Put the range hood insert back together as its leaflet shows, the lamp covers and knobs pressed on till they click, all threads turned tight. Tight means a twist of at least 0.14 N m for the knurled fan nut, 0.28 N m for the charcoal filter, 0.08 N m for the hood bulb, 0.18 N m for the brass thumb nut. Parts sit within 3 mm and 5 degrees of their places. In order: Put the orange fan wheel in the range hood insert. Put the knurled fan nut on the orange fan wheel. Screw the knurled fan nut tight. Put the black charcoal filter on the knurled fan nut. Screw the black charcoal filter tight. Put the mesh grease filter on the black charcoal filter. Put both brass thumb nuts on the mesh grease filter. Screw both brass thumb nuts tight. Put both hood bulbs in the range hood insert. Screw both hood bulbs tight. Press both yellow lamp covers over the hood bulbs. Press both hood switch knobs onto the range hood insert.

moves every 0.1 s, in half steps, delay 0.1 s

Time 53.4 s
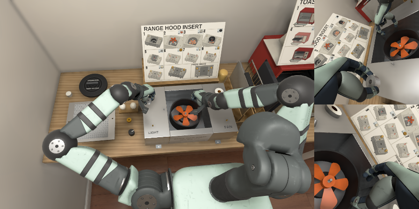C562 R558708366501600501469500595048t512509605i520569606m505570605r492534555e605607310 L499691356499600500433500426021t512478604i520444605m506445605r492464547e436636292

R583414538498490500500 L610554505502530498500
R587414525498488502500 L610556505502528500500e559512582
R590414506500488502500 L610558503502528500500
R592418490500488500500 L606560504500526498500
R583426477500490500500 L585554503500520500500
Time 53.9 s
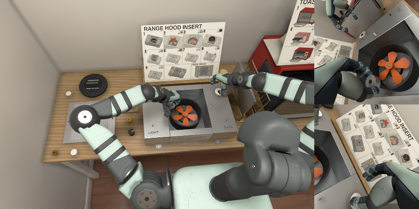C562 R580686373500600500459499591048t512509605i520569606m505570605r492534555e628603295 L528706357500600500416500446021t512478604i520444605m506445605r492464547e452639312

R575436472500490500500e581520447 L567550502502516500500
R570442471500492498500e611560472 L549544500502512498500
R575442474500494498500e616584488 L535544501500510498500
R576454478498494500500e586576495 L522534501500506500500
R561478486e550550498 L510518498
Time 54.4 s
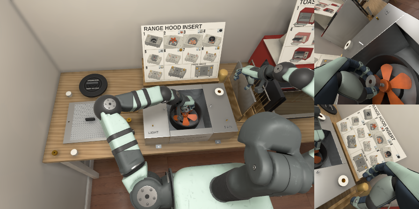C562 R600670366500600501451499587048t512509605i520569606m505570605r492534555e653618285 L543719358500600500410500457021t512478604i520444605m506445605r492464547e463645321

R536494494e523526503
R512500496500500498500
R500498498
hold
Lt503486496
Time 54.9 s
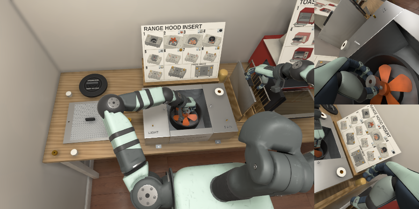C562 R607668366500600500450500587048t512509605i520569606m505570605r492534555e657621285 L544721358500600500409500458021t512478604i520444605m506445605r492464547e463645321

L500498498
hold
R493498497 L494498499
hold
hold
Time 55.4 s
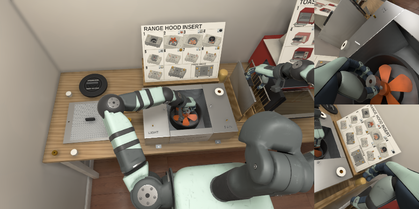C562 R607668366500600500450500587048t512509605i520569606m505570605r492534555e656621285 L543721358500600500409500458021t514478604i520444605m505445605r492464547e463645321

hold
hold
L496510503502500500500
L495520507t500486496m499506498
L495524505
L498518500
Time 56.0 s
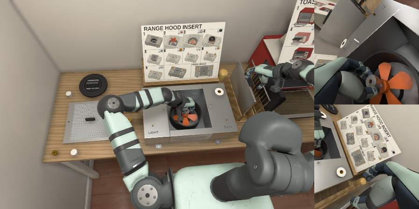C562 R607668366500600500450500587048t512509605i520569606m505570605r492534555e656621285 L543723359500600501409500457021t513478604i520444605m505445605r492464547e463647322

L500516498
L500512498
L498508498
hold
hold
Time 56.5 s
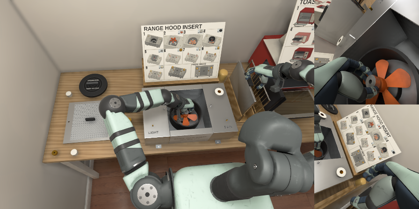C562 R607668366500600500450500587048t512509605i520569606m505570605r492534555e656621285 L543727360500600501409500458021t513478604i520444605m505445605r492464547e463649323

hold
L500500498t501484496i499508498
L500504498500504500500t501484495
L497504496500524500500
L497502496500548500500e507508505
L500502498500578500500
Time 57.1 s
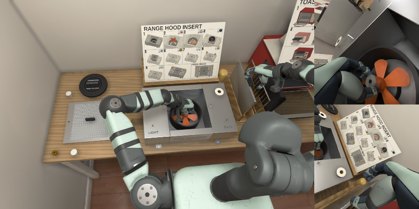C562 R607668365500600500450500587048t512509605i520569606m505570605r492534555e656621285 L543727360500600501405500468020t513477604i520444605m504445605r492464547e464650323

L499502496500602500500
L499502496502612500500
L499502494502614500500
L497500494500614500500
L497500494500616500500
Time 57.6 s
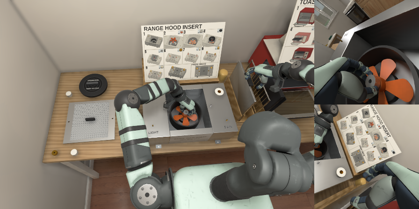C562 R607668366500600500450500587048t512509605i520569606m505570605r492534555e656621285 L543728359501600501418500557020t512478604i520444605m504445605r492464547e486646329

L497500494500614500500
L497498494500612500500
L497496494500592500500
L495496495500566502500
L495498495500538502500
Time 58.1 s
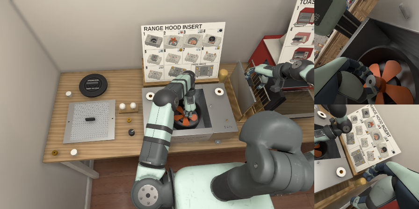C562 R607668366500600500450500587048t512509605i520569606m505570605r492534555e656621285 L543728359502600500495501600020t513478604i520444605m504445605r492464547e514647327

hold
hold
L497498496
Lt500488497i499506498m500505498
L500498498500504500500t500496499i500502499m500502499
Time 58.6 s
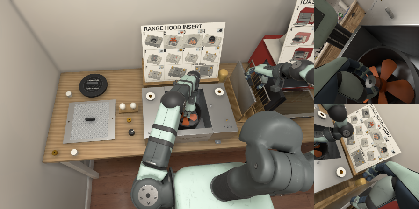C562 R607668366500600500450500587048t512509605i520569606m505570605r492534555e656621285 L543728359501600499506501600020t512478604i520444605m504445605r492464547e516648326

L500498498500506500500t500501500i500499500m500499500
hold
L497498496502502500500t500501500i500499500m500499500
Lt500501500m500499500
L498498498500496500500t500503500i500497500m500497500
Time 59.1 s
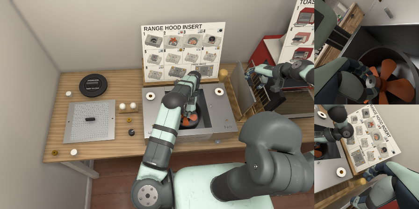C562 R607668366500600500450500587048t512509605i520569606m505570605r492534555e656621285 L543728359501600500509500600024t512480604i520442605m504444605r492464547e517647326

R497498496 L496498501500478500500t500506500i500494500m500493500r500501502
L496498501500454500500t500505500m500493500r500502505
L496498499500424500500m501495500r500502505
L495498497500400500500r500501505
L495498497500390500500r500500504e379484505
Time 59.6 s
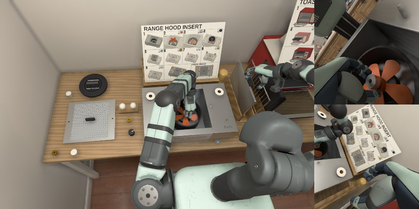C562 R607668366500600500450500587048t512509605i520569606m505570605r492534555e656621285 L543728360501600500468500595036t512485604i520437605m505436605r492466552e502646329

L495498497500390498500
L499496494498388498500r500500502
L499496494498388498500
L499498496500390500500
L498498498500390500500
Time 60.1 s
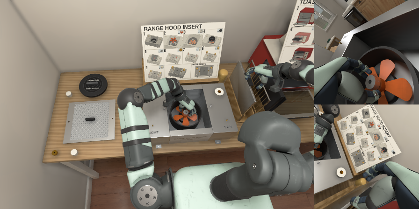C562 R607668366500600500450500587048t512509605i520569606m505570605r492534555e656621285 L543727359501600500403501523037t512486604i520436605m505436605r492466555e472644325

L498498498500390500500
L498498498500388500500
L500498498500392502500
L500498500500394502500
L500498500500398500500
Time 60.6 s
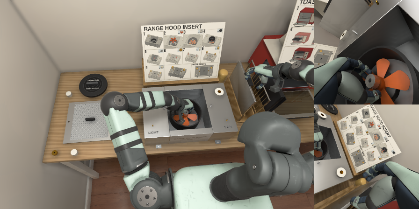C562 R607668365500600500450500587048t512509605i520569606m505570605r492534555e656621285 L542727359500600500428500431037t512486604i520436605m505436605r492466555e471639323

L502498500502400500500
L502500500500400502500
L502498500500400502500e631500512
L500500500500398502500e635502499
L498500498500392502500e645496481
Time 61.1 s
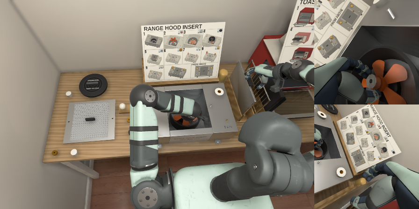C562 R607668366500600500450500587048t512509605i520569606m505570605r492534555e656621285 L543727359501600500510500400037t512486604i520436605m505436605r492466555e501636325

L498498500501398504500e635494469
L500498500500418502500
L500498498500446500500
L498500498500474500500
hold
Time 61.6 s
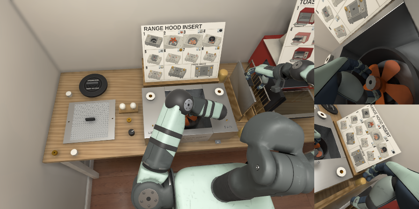C562 R607668365500600500450500587048t512509605i520569606m505570605r492534555e656621285 L543727359500600500572500431037t512486604i520436605m505436605r492466555e521637321

L497500496
hold
L499498496500502500500t500497500i500503500m500503500
L501498496500506500500t500495500i500505500m500505500
L499500496500506500500i500505500m500505500
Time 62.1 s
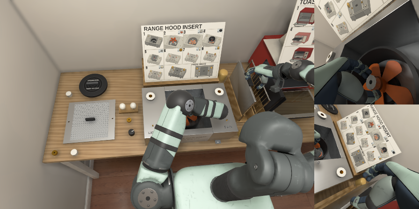C562 R607668365500600500450500587048t512509605i520569606m505570605r492534555e656621285 L543727359500600500572500431034t512485604i520438605m505437605r492466555e521637321

L497500496500504500500t500496500i500505500m500505500
Lt500496500i500505500m500505500
Lt500496500i500505500m500505500
Lt500496500i499500500m500503500
Lt500498499i499502499m500502499
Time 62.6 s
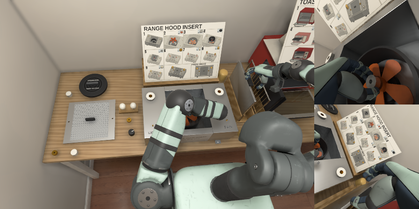C562 R607668366500600500450500587048t512509605i520569606m505570605r492534555e656621285 L543727359499600500571500429023t512479605i520443606m505444606r492466555e520637321

L500498498502510500500t501491498i499506498m500505498r500500499
L500498498500530500500t501486496i499509498m500508497r500500497
L497498496500558500500t501489497i499507498m500506497
L497498496500586498500t501489497i499507498m500506497
L497498496500600498500t501488497i499508498r500500498
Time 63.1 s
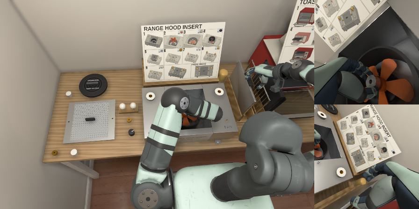C562 R607668366500600500450500587048t512509605i520569606m505570605r492534555e656621285 L543727359499600500538500407021t513478604i520444605m505444605r492466553e512632321

L497498496500604498500r500500498
L497496496500604498500t501487497i499509498m500507498r500500498
L497496496500602498500t501485496m499508498r500500498e394490492
L495498497500600498500i499510497m499508497r500500498e413492487
L497496496500604500500r500499498
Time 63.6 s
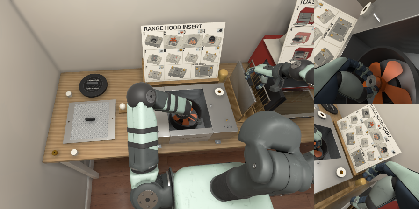C562 R607668366500600500450500587048t512509605i520569606m505570605r492534555e656621285 L543727359500600500449500414020t513477604i520443606m505444605r492466550e486627320

L498498498500608500500r500499498
L496498499500612498500
L496498499500612498500
L498498498500612498500r500499499
L498498498500612500500
